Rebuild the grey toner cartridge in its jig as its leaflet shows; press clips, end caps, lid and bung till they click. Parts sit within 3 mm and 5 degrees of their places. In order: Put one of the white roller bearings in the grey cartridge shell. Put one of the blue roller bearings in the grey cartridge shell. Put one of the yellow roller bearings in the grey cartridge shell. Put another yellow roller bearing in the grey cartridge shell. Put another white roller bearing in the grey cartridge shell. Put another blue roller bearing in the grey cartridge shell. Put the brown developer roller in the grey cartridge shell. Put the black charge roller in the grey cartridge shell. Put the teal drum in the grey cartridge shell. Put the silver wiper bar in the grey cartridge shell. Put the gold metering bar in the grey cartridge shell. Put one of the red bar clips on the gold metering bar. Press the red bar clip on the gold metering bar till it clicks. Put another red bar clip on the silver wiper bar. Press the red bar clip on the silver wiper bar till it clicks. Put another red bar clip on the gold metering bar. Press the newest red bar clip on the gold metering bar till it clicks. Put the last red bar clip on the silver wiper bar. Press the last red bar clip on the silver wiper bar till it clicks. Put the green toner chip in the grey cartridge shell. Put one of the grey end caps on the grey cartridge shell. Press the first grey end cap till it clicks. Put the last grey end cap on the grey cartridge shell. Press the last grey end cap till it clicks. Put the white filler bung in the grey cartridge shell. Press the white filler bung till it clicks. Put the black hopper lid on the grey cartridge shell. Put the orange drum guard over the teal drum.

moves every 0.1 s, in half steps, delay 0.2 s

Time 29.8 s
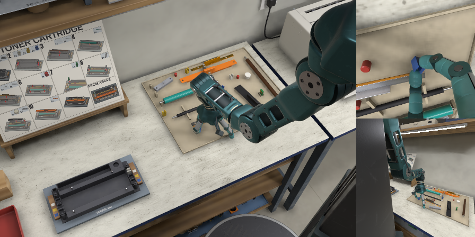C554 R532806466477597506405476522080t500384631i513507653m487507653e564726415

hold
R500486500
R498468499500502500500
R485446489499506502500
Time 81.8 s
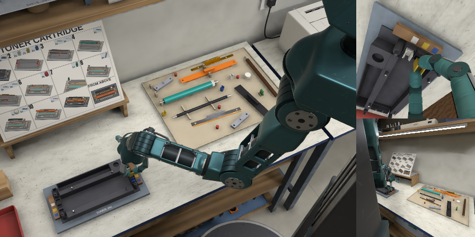C554 R470795415487599493544499410083t500378627i512507653m488507652e549740386

R500512500500500497500
R502512501
R502508501
hold
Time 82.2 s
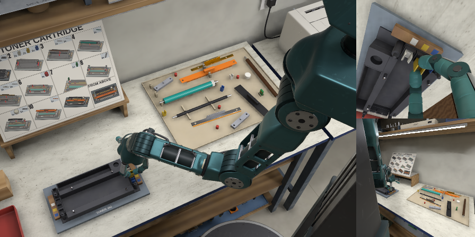C554 R471797415488599493544499410083t500378627i512507653m488507652e549740386

R503502502501502498500
R503502502502502497500
R500504500504500495500
R495506496507498487500
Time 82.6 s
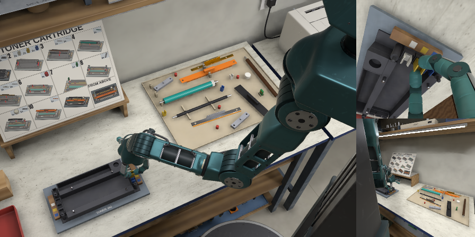C554 R471798416489599493543499410083t500378627i512507653m488507652e549740386

R491508496510500480500
R491508496512500477500
R494508495511500478500
R495504496507500487500
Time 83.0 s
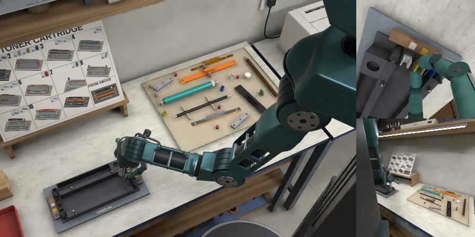C554 R470799415499600498543499410083t500378627i512507653m488507652e544738386

hold
hold
R502500501
hold
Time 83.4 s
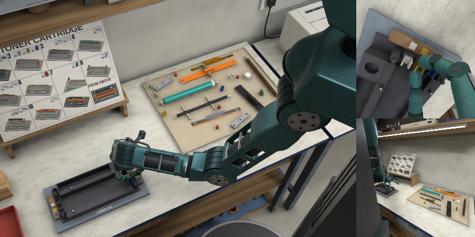C554 R470800415507600502543499410083t500378627i512507653m488507652e538736386

hold
Ri509505499m491505499
hold
Ri509505498m491505498
